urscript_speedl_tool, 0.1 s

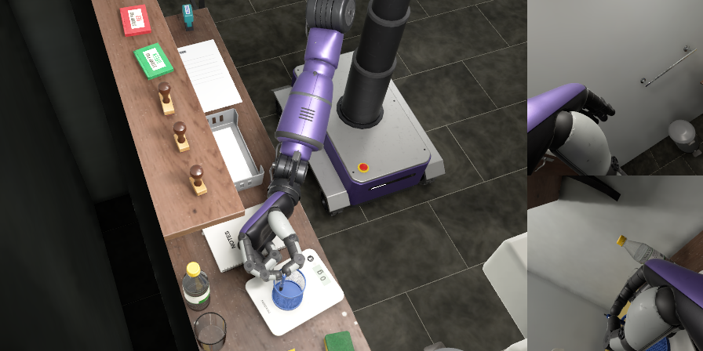R 95 1360 564, 38 -8 -92, -91 11 -39, 0, tips 28 68 195, 32 96 199, 11 79 109, -18 75 98, -39 74 89. L 761 838 886, 0 100 0, -36 0 93, 168, tips 26 19 216, 37 -182 218, 7 -183 219, -22 -184 213, -49 -181 180. Camera 1506, 3 85 53, 100 -3 0

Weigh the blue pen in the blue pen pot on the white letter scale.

speedl(in_tool([-0.017, 0.005, -0.006, 0.00, 0.00, 0.00]), a=5) # right
rq_move(255) # right
set_thumb([0.000, 0.000, 0.000]) # right
set_index([0.000, 0.000, 0.000]) # right
set_middle([0.000, 0.000, 0.000]) # right
set_ring([0.000, 0.000, 0.000]) # right
set_little([0.000, 0.000, 0.000]) # right
speedl(in_tool([0.000, 0.000, 0.000, 0.00, 0.00, 0.00]), a=5) # left
rq_move(0) # left
set_thumb([0.000, 0.000, 0.000]) # left
set_index([0.000, 0.000, 0.000]) # left
set_middle([0.000, 0.000, 0.000]) # left
set_ring([0.000, 0.000, 0.000]) # left
set_little([0.000, 0.000, 0.000]) # left
